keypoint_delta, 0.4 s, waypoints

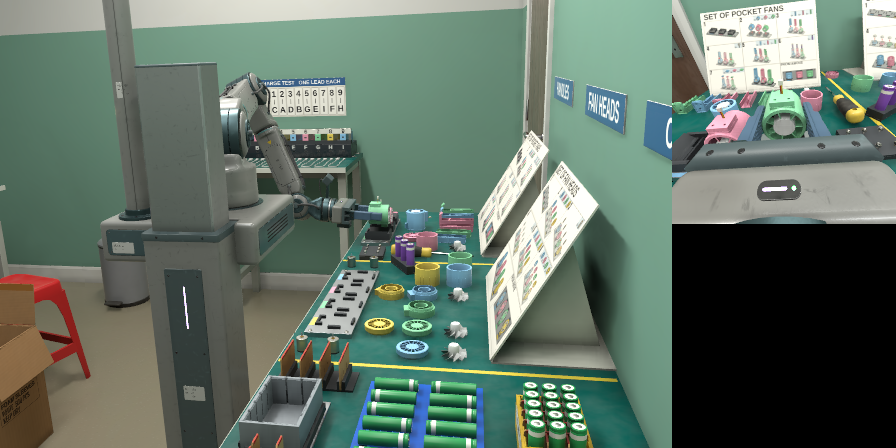R 103 408 1716, 98 7 -20, -20 0 -98, 53. Base. Camera 1285, -1 24 97, 100 4 0

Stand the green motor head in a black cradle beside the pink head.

R496527497497500488501499508
